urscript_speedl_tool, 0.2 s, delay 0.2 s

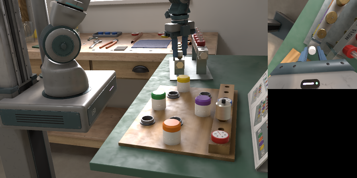R 165 290 1109, 0 100 0, 88 0 47, 33. Base. Camera 397, -2 36 93, 100 6 0

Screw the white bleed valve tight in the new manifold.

speedl(in_tool([0.000, 0.002, 0.000, 0.00, 0.00, -0.02]), a=5)
rq_move(206)
set_base([0.000, 0.000, 0.00])
